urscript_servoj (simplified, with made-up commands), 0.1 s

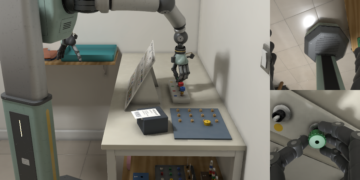R joints 87 55 -119 67 -60 10 -134, 546 -509 77, 0 0 -100, -51 -86 0, 24, tips 0 -18 143, 23 14 144, 0 23 147, -23 14 144. L joints 95 36 -116 113 -67 -5 -105, 454 170 137, 0 0 -100, 0 -100 0, 126, tips 0 76 145, 23 -74 147, 0 -74 147, -23 -74 147. Torso joints 833. Base. Camera -1171 -1075 721, 83 41 -37, 44 -90 -1
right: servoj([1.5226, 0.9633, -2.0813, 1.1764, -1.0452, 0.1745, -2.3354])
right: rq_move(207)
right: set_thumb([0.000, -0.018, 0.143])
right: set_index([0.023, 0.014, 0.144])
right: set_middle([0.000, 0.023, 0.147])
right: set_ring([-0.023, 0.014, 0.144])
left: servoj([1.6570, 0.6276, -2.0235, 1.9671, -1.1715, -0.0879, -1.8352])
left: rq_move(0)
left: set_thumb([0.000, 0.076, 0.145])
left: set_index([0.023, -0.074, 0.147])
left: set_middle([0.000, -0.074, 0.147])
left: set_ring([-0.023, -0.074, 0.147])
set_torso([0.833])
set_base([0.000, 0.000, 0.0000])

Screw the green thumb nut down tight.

right: servoj([1.4679, 0.9762, -1.9754, 1.1572, -1.0943, 0.1377, -1.9206])
right: rq_move(238)
right: set_thumb([0.000, -0.002, 0.137])
right: set_index([0.023, 0.010, 0.143])
right: set_middle([0.000, 0.006, 0.142])
right: set_ring([-0.023, 0.009, 0.143])
left: servoj([1.6576, 0.6283, -2.0233, 1.9692, -1.1719, -0.0886, -1.8339])
set_base([0.000, 0.000, -0.0001])
